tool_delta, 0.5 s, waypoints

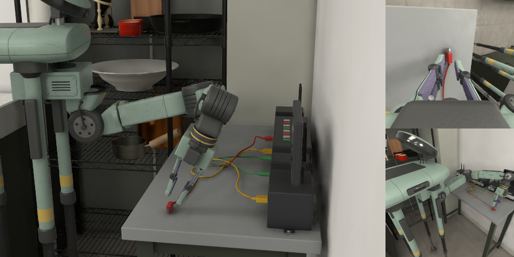R -43 494 1200, -41 90 10, -88 -43 22, 22. Base. Camera 1426, 0 27 96, 100 1 0

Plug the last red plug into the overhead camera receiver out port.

R497492519500501498500 B500500500
